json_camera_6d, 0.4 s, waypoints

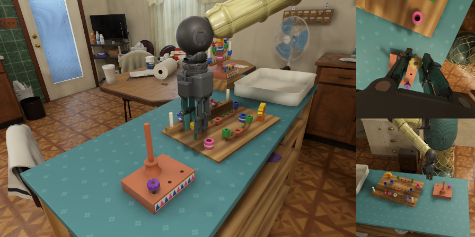R 48 14 614, 4 90 44, 73 28 -63, 28. Camera 436, -5 -90 -44
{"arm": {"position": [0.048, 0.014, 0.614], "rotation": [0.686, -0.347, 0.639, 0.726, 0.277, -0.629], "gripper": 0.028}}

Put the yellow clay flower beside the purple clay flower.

{"arm": {"position": [-0.007, 0.063, 0.547], "rotation": [0.674, -0.346, 0.653, 0.738, 0.267, -0.620], "gripper": 0.023}}
